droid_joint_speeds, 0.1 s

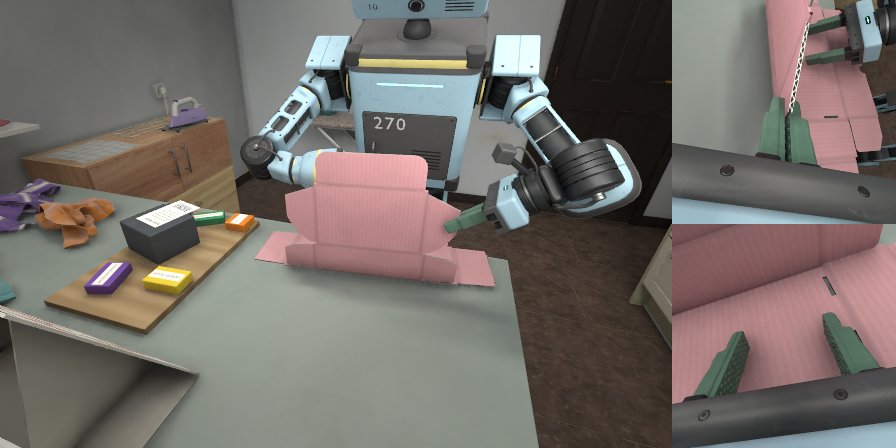R joints 77 26 -96 122 -7 -97 96, 462 -64 868, 86 0 -51, -1 -100 -1, 70. L joints 74 31 -33 83 99 -92 -60, 543 147 1001, -11 -78 -62, -99 13 0, 2. Torso joints 443. Base. Camera 1114 113 1305, -83 -27 -49, -31 95 -1

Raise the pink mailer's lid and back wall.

[0.00, 0.00, 0.00, 0.00, 0.00, -0.01, 0.00, 0.36, 0.21, -0.16, -0.09, -0.48, -0.02, -0.13, 0.46, 1.00, 0.000, 0.000, 0.000, 0.00]
